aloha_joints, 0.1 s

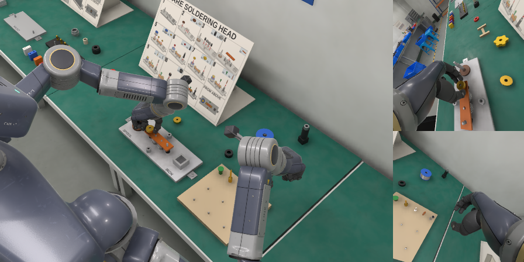R joints 75 76 -60 104 60 -91 31, 478 -395 192, 0 0 -100, 97 -26 0, 30, tips 15 24 124, 24 69 125, 6 69 125, -10 40 66, -22 39 59. L joints -8 94 -114 50 90 -106 148, 539 54 57, 0 0 -100, 6 -100 0, 23, tips 15 -27 124, 24 -65 125, 6 -66 125, -10 -41 66, -21 -39 59. Torso joints 502. Base. Camera -175 -587 1097, 56 37 -74, 54 -84 0
[-0.139, 1.645, -1.996, 0.881, 1.574, -1.852, 2.590, 0.24, 0.015, -0.027, 0.124, 0.024, -0.065, 0.125, 0.006, -0.066, 0.125, -0.010, -0.041, 0.066, -0.021, -0.039, 0.059, 1.316, 1.319, -1.043, 1.816, 1.053, -1.592, 0.538, 0.31, 0.015, 0.024, 0.124, 0.024, 0.069, 0.125, 0.006, 0.069, 0.125, -0.010, 0.040, 0.066, -0.022, 0.039, 0.059, 0.502, 0.000, 0.000, 0.000]

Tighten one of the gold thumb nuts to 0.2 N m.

[-0.139, 1.645, -1.995, 0.882, 1.574, -1.852, 2.590, 0.19, 0.015, -0.027, 0.125, 0.024, -0.064, 0.126, 0.006, -0.062, 0.126, -0.010, -0.041, 0.065, -0.021, -0.039, 0.059, 1.316, 1.319, -1.043, 1.816, 1.053, -1.592, 0.538, 0.32, 0.014, 0.024, 0.124, 0.024, 0.070, 0.125, 0.006, 0.070, 0.125, -0.010, 0.040, 0.066, -0.022, 0.039, 0.059, 0.502, 0.000, 0.000, 0.000]
